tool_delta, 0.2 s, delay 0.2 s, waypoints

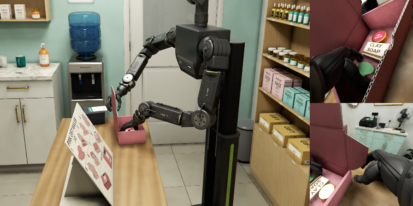R -219 665 1842, 9 79 -61, -96 -9 -27, 28, tips 13 19 104, 20 59 105, 5 59 105, -8 33 56, -18 33 50. L -121 754 1662, -1 100 0, 95 1 -31, 62, tips 12 -1 104, 20 -77 105, 5 -74 105, -8 -34 55, -18 -33 50. Base. Camera 768, 0 32 95, 100 -1 0

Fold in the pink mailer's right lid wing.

R501493500500500500500t500501500i500501500m500500500r500500500l500500499 L499502513500500500485t501489500i499507500m500504500r500500497l500500499 B500500500
